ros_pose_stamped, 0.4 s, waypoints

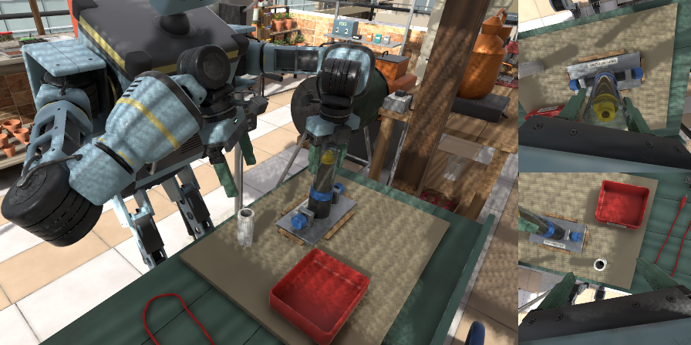R 430 -120 212, 30 14 -94, 43 -90 1, 110. L 496 100 164, 0 0 -100, 41 91 0, 64. Base. Camera 806 -527 566, -53 65 -53, 76 65 4
right_pose: {position: {x: 0.4300, y: -0.1204, z: 0.2118}, orientation: {x: -0.961, y: -0.218, z: -0.164, w: 0.034}}
right_gripper: {position: 0.1100}
left_pose: {position: {x: 0.4961, y: 0.0996, z: 0.1638}, orientation: {x: 0.210, y: 0.978, z: -0.002, w: 0.000}}
left_gripper: {position: 0.0636}
base: {forward: 0.0000, left: 0.0000, turn_left: 0.000}

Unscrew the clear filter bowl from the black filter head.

right_pose: {position: {x: 0.4298, y: -0.1206, z: 0.2116}, orientation: {x: -0.961, y: -0.219, z: -0.164, w: 0.034}}
left_pose: {position: {x: 0.4961, y: 0.0996, z: 0.1641}, orientation: {x: 0.489, y: 0.872, z: -0.002, w: -0.001}}
base: {forward: 0.0000, left: -0.0001, turn_left: -0.001}
